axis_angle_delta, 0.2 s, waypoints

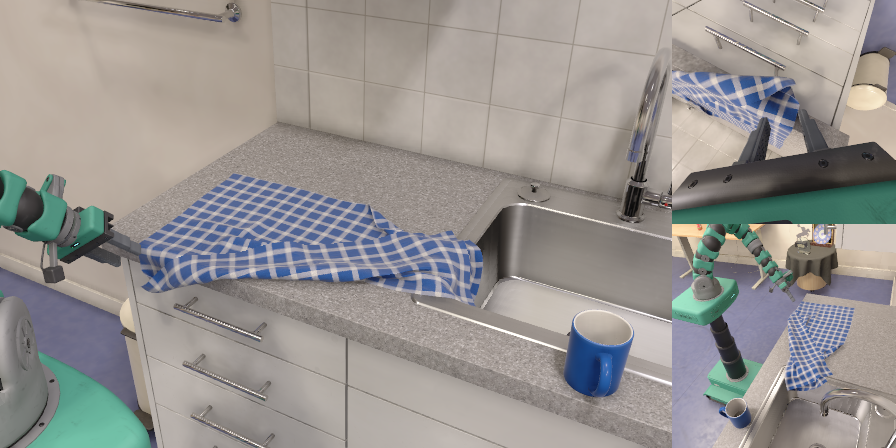R 478 233 17, 67 -23 -71, -32 77 -55, 40. Camera -257 -625 713, 74 43 -51, 49 -87 -1

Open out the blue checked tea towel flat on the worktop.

position: 0.0 0.0 0.0
